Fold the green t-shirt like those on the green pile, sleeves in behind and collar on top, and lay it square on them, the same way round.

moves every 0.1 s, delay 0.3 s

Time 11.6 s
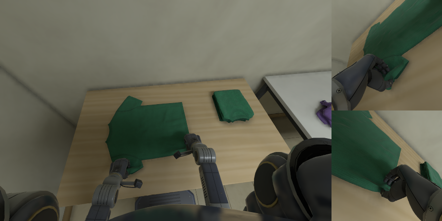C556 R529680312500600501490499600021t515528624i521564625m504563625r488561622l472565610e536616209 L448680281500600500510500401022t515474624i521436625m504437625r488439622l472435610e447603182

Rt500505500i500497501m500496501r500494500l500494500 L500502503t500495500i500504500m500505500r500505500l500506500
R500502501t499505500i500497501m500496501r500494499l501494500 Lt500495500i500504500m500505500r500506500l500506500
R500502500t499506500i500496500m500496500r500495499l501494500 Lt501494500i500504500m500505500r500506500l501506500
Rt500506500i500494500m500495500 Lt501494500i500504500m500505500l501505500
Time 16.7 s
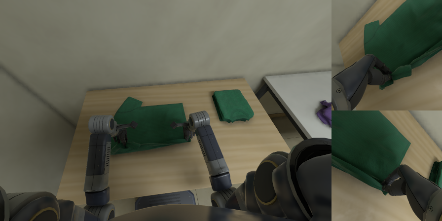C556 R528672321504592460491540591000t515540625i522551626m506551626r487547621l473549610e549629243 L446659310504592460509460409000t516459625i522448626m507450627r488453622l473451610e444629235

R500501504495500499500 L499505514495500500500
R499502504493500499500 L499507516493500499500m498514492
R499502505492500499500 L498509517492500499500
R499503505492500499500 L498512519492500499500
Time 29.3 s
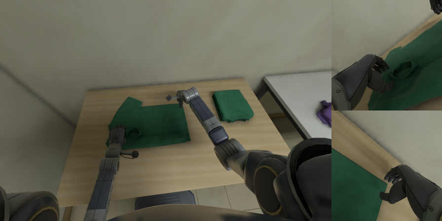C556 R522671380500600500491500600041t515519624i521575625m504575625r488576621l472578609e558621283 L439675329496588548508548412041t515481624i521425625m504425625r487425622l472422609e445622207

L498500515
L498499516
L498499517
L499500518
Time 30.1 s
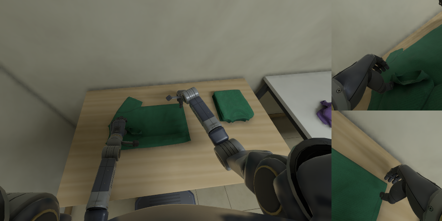C556 R522671380500600500491500600041t515519624i521575625m504575625r488576621l472578609e558621282 L438675343496588547508548412041t515481624i521425625m504425625r487425622l472422609e444627221

L498499517
L499499516
L498499515
L498499513
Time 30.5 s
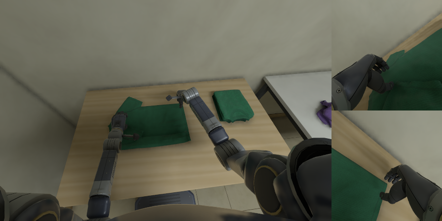C556 R522671380500600500491500600041t515519624i521575625m504575625r488576621l472578609e558621282 L437675350496588547508548412041t515481624i521425625m504425625r487425622l472422609e444628226

L499499511
L499497511498500500500
L500494511495500500500
L500490511491500499500
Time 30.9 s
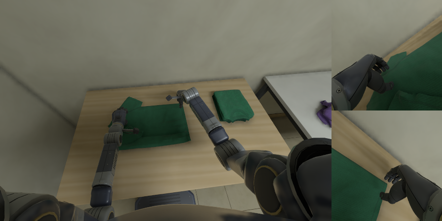C556 R523671380500600500491500600041t515519624i521575625m504575625r488576621l472578609e558621282 L437675358496588547508548412041t515481624i521425625m504425625r487425622l472422609e444629235

L500487512487500498500
L501485512484500498500
L501484511484500498500
L500485510484500499500
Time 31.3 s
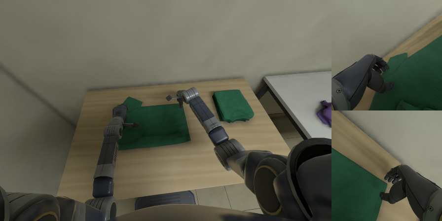C556 R523671380500600500491500600041t515519624i521575625m504575625r488576621l472578609e558621282 L437673362496591540508540409041t515481624i521425625m504425625r487425622l472422609e445629240

L500487508485500499500
L501489505489500499500
L501493503493500499500
L500496501
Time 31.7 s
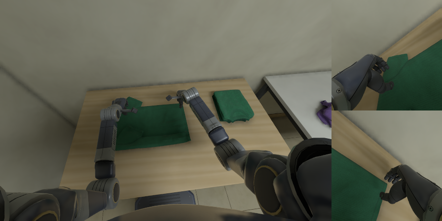C556 R522671380500600500491500600041t515519624i521575625m504575625r488576621l472578609e558621282 L437667367499599517509517402041t515481624i521425625m504425625r487425622l472422609e445628255

L499498499499500500500
hold
hold
L500501503
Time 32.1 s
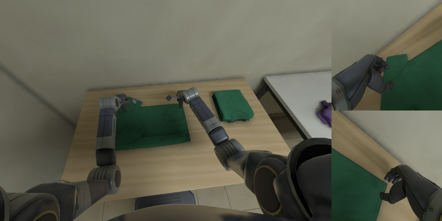C556 R523671380500600500491500600041t515519624i521575625m504575625r488576621l472578609e558621282 L437664368500600505509505401041t515481624i521425625m504425625r487425622l472422609e445625263

R500500499 L500502508
L499502513499500500500
R500501499 L498504518
R500502500 L497505523499500500500
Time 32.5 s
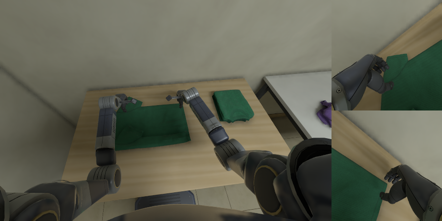C556 R523671380500600500491500600041t515519624i521575625m504575625r488576621l472578609e558621282 L437664369500600505509505401041t515481624i521425625m504425625r487425622l472422609e445625263

R500503500 L497506526499500500500
R500502499 L498507527499500500500
R500502498 L498507526499500500500
R500503499 L497507524
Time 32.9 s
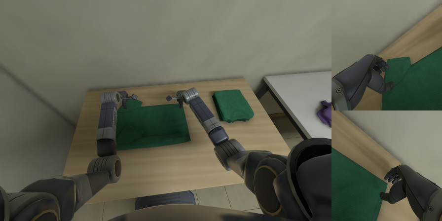C556 R523671380500600500490500600041t515519624i521575625m504575625r488576621l472578609e558621282 L436666377500600503509503400041t515481624i521425625m504425625r487425622l472422609e445621272

R500503499 L497508521499499500500
R500503499 L499508516
R500504499 L499507510
R500504499 L499508504
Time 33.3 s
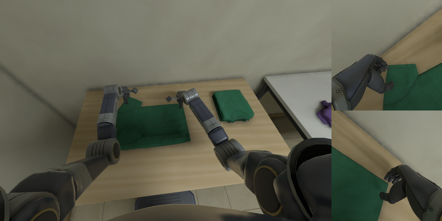C556 R523673380500600500491500600041t515519624i521575625m504575625r488576621l472578609e558621282 L435670390500600501509501400041t515481624i521425625m504425625r487425622l472422609e443611288

R500505499 L500508501
R500506499 L500509500
R500507499 L500509500
R500508499 L500509499
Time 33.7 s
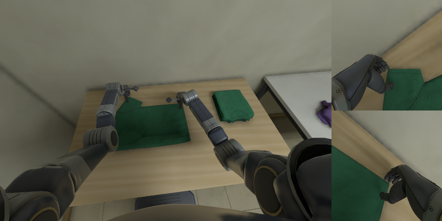C556 R523675380500600500490500600041t515519624i521575625m504575625r488576621l472578609e557621282 L435673394500600500510500400041t515481624i521425625m504425625r487425622l472422609e442607292

R500507499 L500509498
R501505499 L500506499
R501503499 L500503498
L500501498
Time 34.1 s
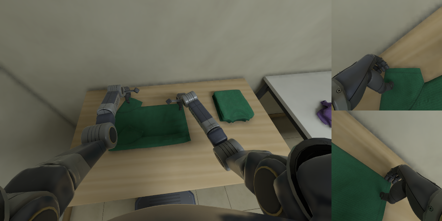C556 R522678380500600500490500600041t515519624i521575625m504575625r488576621l472578609e557621282 L435678395500600500510500400041t515481624i521425625m504425625r487425622l472422609e442605294

hold
hold
R500502497t500505500i500496500m500496500r500496500l500495500 L500501497t500496500i500504500m500504500r500505500l500505500
R501502495t500506500i500495500m500495500 L501500495t500495500r500506500
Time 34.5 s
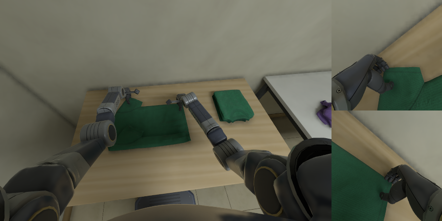C556 R522680381500600500490500600041t515519624i521575625m504575625r488576621l472578609e557621283 L435680396500600500510500400041t515481624i521425625m504425625r487425622l472422609e441603296

R501502495i500495500m500495500r500496500l500495500 L501500494i500505500m500504500r500506500l500505500
R501502495t500505500i500495500m500495500r500496500l500495500 L501501494t500496500i500505500m500504500r500506500l500505500
R501502495t500505500i500495500m500495500r500496500l500495500 L501501494t500497500m500504500r500506500l500505500
R501502495i500495500m500495500r500496500l500495500 L501501494t500497500i500505500m500504500r500506500l500505500
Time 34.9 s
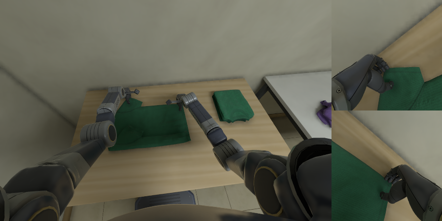C556 R522680380500600500490500600036t515521624i521572625m504572625r488573621l472574609e557621282 L435680395500600501510501400037t515479624i521427625m504428625r487428622l472426609e441604295

R501502494t500505500i500495500m500495500r500496500l500495500 L501501494t500497500i500505500m500504500r500506499l500505500
R501502494t500505500i500495500m500495500r500496500l501495500 L501501494t500497500m500504500r500506499l500505500
R501502495t500504500i500495500m500495500r500496500l501495500 L501501494t500497500i500505500m500504500r500506500l500505500
R501502495t500504500i500495500m500495500r500496500l500495500 L501501494t500497500i500505500m500504500r500505500l500505500
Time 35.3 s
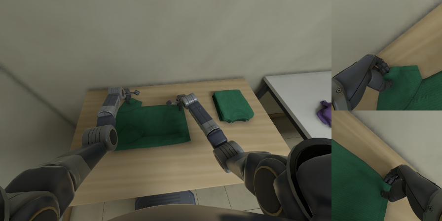C556 R523679379500600500491500600025t515526624i521566625m504566625r488568621l472569609e557622280 L435680394500600501510501401027t515475624i521432625m504432625r487436622l472432609e442607292

R501502495t500504500i500494500m500495500r500496500l500495500 L501501495t500497500i500505500m500504500r500505500l500505500
R501502495t500504500i500494500m500495500r500496500l500495500 L501501495t500497500i500505500m500504500r500506500l501505500
R500502496t500504500i500494500m500495500r500496500l500495500 Lt500496500i500505500m500504500l501505500
Rt500504500i500494500m500495500r500496500l500495500 Li500505500m500504500r500505500l500505500
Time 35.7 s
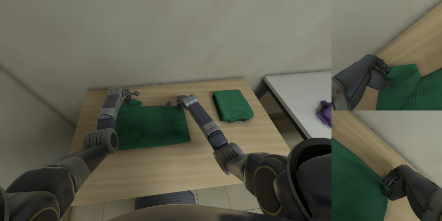C556 R523679377500600500491500600014t515532624i521560626m504560625r488563621l473562609e557623279 L435680392500600501510501401019t515471624i521438625m504437625r487443622l472438609e442609290

Rt500504500i500494499m500495500r500496500l500495500 Lt500496500i500505500m500504500r500506500l500505500
Rt500505500i500493499m500495500r500496500l500495500 Lt500496500i500506500m500504500l500505500
R501502498t500506500m500494500r500496500l500495500 Lt500496500i500506500m500504500l500505500
Rt500502499m500496499r500495500l500496500 Lt500496500i500506499m500505500l500504500
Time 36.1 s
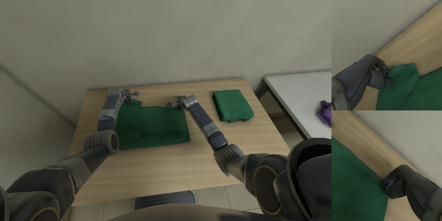C556 R523679376500600501491499600004t515536624i521554626m504555626r488559621l472556609e557623278 L435680391500600501510501401010t515467624i521443626m504442625r487449622l473444609e442610289

Rt502518493i499489496m500494497r500492500 Lt500495500i500506498m500505500
Rt504533485i497481492m501490495 Lt500494500m500505500
Rt505543476i496476487m501488493 Lt500495500i500502499m500505500
R500502498t505542477i496476488 L500501497t500490497i499505498m500502499
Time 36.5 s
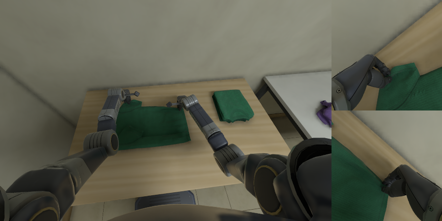C556 R523679376500600501490499600000t515536625i522551626m504550626r488553621l472550609e557623278 L435680391500600501510501401001t515464625i521449626m504447625r487453622l472450609e442610289

Lt502474489i498514494m500506496
L500501498t505461480i497522490m501510494
Lt506458477i497525488m501512494
Ri496474487 Lt506459477
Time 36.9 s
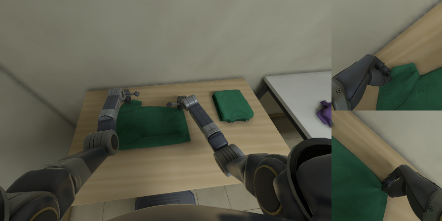C556 R523679376500600500491500600000t516539625i523551626m506549626r488547621l472549609e557623278 L435680391500600500510500401000t515463626i522449626m504450626r487453622l472451609e442610289

Lm499512493
hold
Li497525487
R500502498 L501499497
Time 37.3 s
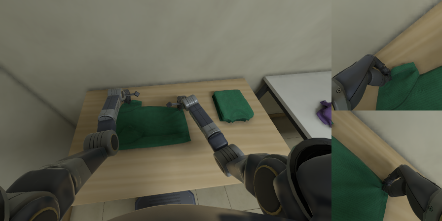C556 R523679376500600501491500600000t516539625i522552626m506550626r488547621l472549609e557623278 L435680391500600500510500400000t515461625i521449626m506450626r487453622l472451609e442610289

R500501498500500500500 L501497496
R501500497501500500500 L501495495501500500500
R501499496502500500500 L501492493502500500500
R500498495502500500500 L501489490503500500500
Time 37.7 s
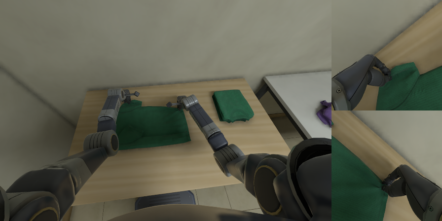C556 R523679376500600501491499600000t516539625i522552626m507550626r488547621l472549609e557623277 L435680390500600500510500400000t516461625i522449626m508449626r487453622l472451609e443611288

R500496495502500500500 L501487488503500500500
R501494495503500501500 L501486487503501500500
R501494496504500501500 L502484486503501500500
R501494495504500500500 L502483484504500501500
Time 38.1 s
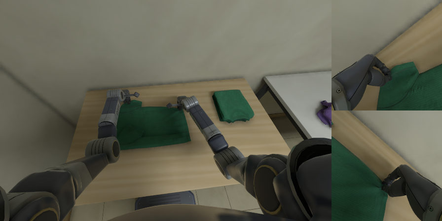C556 R523679375500600503491497600000t516539625i522552626m507550626r488547621l472549609e557624274 L436676387500600503510503401000t516461625i522449626m508449626r487453622l472451609e444616281

R501494495505500500500 L502483483505500501500
R500494494505500501500 L502483482505500500500
R500493494505500501500 L502482481505500500500
R501494494506500500500 L502483479505500501500
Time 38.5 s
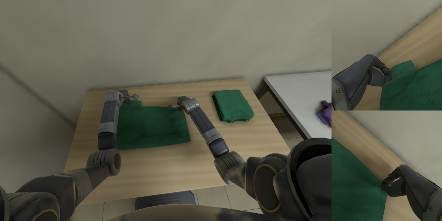C556 R523677374499600508491492599000t516539625i522552626m507550626r488547621l472549609e557626271 L436670382499600508509508401000t516461625i522449626m508449626r487453622l472451609e445620274

R501495493506500500500 L502485478505500501500
R501495493506500501500 L502487478505500500500
R501495493506500501500 L502489478506500500500
R500496493506500501500 L503492477506500501500
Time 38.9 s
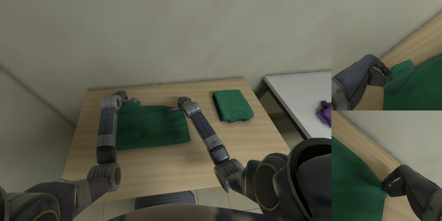C556 R523674372499599516491484598000t516539625i522552626m507550626r488547621l472549609e556627264 L437662374498599516509516402000t516461625i522449626m508449626r487453622l472451609e445625263

R500497493506500500500 L503495477506500501500
R501498493506500500500 L503498477506500500500
R501499493506500501500 L503501477506500500500
R501501493506500501500 L502504477506500501500
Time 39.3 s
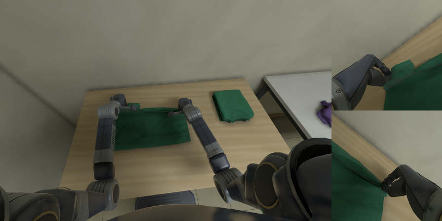C556 R524672369497597525491475596000t516539625i522552626m507550626r488547621l472549609e554629257 L438658365498597525509525404000t516461625i522449626m508449626r487453622l472451609e445628250

R501501493506500501500 L502507477506500501500
R501501493506500501500 L503510478505500500500
R501502493506500500500 L503512479505500500500
R500503494506500500500 L502513481506500501500
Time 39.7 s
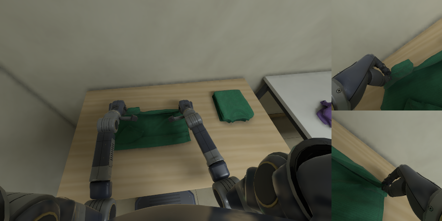C556 R524672367497594533491466594000t516540625i522552626m507550626r488547621l472549609e552629251 L439658356497594534509534406000t516461625i521449626m508449626r487453622l472451609e444629236

R501504494505500501500 L502514482505500501500
R501503495505500501500 L501514482504500501500
R501504495504500500500 L501514483504500501500
R501503495504500500500 L502513485504500500500
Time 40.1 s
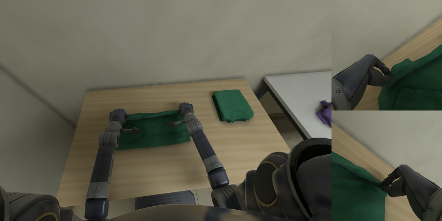C556 R524673365496591542491458590000t516540625i522552626m507550626r488547621l472549609e550629245 L440663347496591542509542410000t516461625i521449626m508449626r487453622l472451609e443628224

R501503495504500501500 L502512486504500500500
R500502496503500501500 L501510488503500500500
R500502497503500500500 L501509490502500500500
R500502497 L502507492502500500500
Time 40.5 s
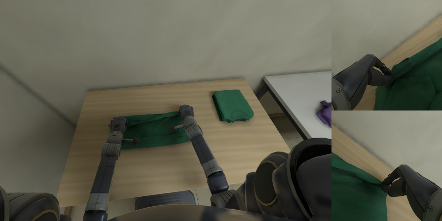C556 R524674363496588548492452587000t516540625i522552626m507550626r488547621l472549609e548629242 L440669340495588548509548413000t516461625i521449626m508449626r487453622l472451609e444626216

R501501497501500500500 L501506494
L500503496501500501500
R500500499501500500500 L501501497
hold
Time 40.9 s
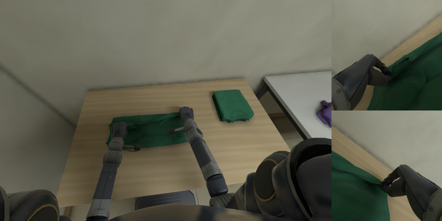C556 R524676362495586551492449585000t516540625i522552626m507550626r488547621l472549609e547629240 L441673336496586551509551415000t516461625i521449626m508449626r487453622l472451609e447624212

hold
hold
hold
hold
